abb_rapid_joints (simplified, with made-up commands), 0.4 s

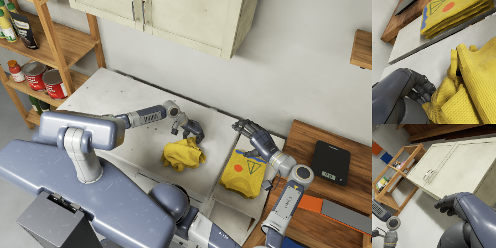R joints 93 98 -87 83 4 75 94, 429 -321 382, 33 69 -64, 27 58 77, 96, tips 15 -12 123, 21 106 124, 4 107 125, -13 107 122, -28 104 102. L joints 1 63 -64 45 75 -56 -37, 599 -78 15, 0 0 -100, -37 93 0, 42, tips 15 -17 124, 21 -74 125, 4 -73 125, -12 -71 122, -28 -70 109. Torso joints 599. Base. Camera -224 -374 1211, 59 24 -77, 44 -90 5
T_ROB_R: MoveAbsJ [93.2,98.5,-87.2,83.3,4.0,74.6,94.4], v10, fine, tool0;
T_ROB_R: g_MoveTo 96.0;
T_ROB_R: Set_thumb [15.1,-12.2,123.0];
T_ROB_R: Set_index [21.1,105.9,123.8];
T_ROB_R: Set_middle [4.0,106.6,125.5];
T_ROB_R: Set_ring [-12.9,107.3,121.6];
T_ROB_R: Set_little [-28.1,104.4,102.2];
T_ROB_L: MoveAbsJ [1.1,63.0,-63.9,44.7,74.7,-56.0,-37.3], v10, fine, tool0;
T_ROB_L: g_MoveTo 41.6;
T_ROB_L: Set_thumb [14.6,-17.0,124.4];
T_ROB_L: Set_index [20.9,-74.0,125.5];
T_ROB_L: Set_middle [4.0,-73.2,124.9];
T_ROB_L: Set_ring [-12.3,-71.1,121.6];
T_ROB_L: Set_little [-27.8,-69.8,109.1];
Set_torso [598.8];
Set_base [0.0,0.0,0.0];

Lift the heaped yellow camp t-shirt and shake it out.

T_ROB_R: MoveAbsJ [93.2,98.5,-87.2,83.2,4.0,74.6,94.4], v10, fine, tool0;
T_ROB_R: Set_thumb [14.9,-12.0,123.1];
T_ROB_R: Set_middle [4.0,106.8,125.3];
T_ROB_R: Set_ring [-12.4,107.5,121.1];
T_ROB_L: MoveAbsJ [0.9,63.0,-63.9,44.3,74.7,-56.0,-37.4], v10, fine, tool0;
T_ROB_L: g_MoveTo 27.7;
T_ROB_L: Set_thumb [14.6,-25.3,124.5];
T_ROB_L: Set_index [20.9,-65.8,125.6];
T_ROB_L: Set_middle [4.0,-66.7,124.9];
T_ROB_L: Set_ring [-12.3,-63.0,121.6];
T_ROB_L: Set_little [-27.9,-61.8,109.1];
Set_base [-0.1,0.0,0.0];
